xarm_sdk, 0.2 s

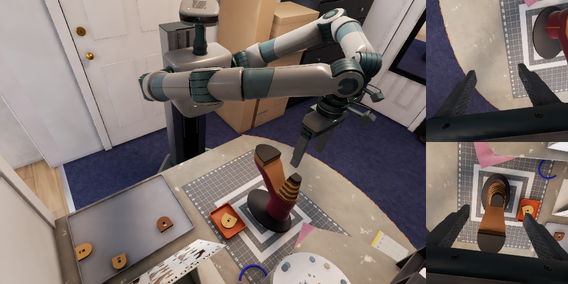R 707 8 402, 0 0 -100, 5 -100 0, 100. L 633 246 350, 0 0 -100, 4 -100 0, 79. Base. Camera 952 -505 909, -59 40 -70, 52 85 4
right.set_servo_cartesian([707.4, 8.4, 401.9, -179.9, 0.2, 2.6])
right.set_gripper_position(666)
left.set_servo_cartesian([632.9, 246.0, 350.1, 179.9, 0.2, 2.2])
left.set_gripper_position(522)
base.move(0.0, 0.0, 0.0)

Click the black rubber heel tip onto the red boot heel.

right.set_servo_cartesian([707.5, 8.1, 404.2, -180.1, 0.2, 2.6])
left.set_servo_cartesian([632.7, 245.6, 350.3, 179.9, 0.2, 2.2])
base.move(-0.2, 0.0, 0.0)
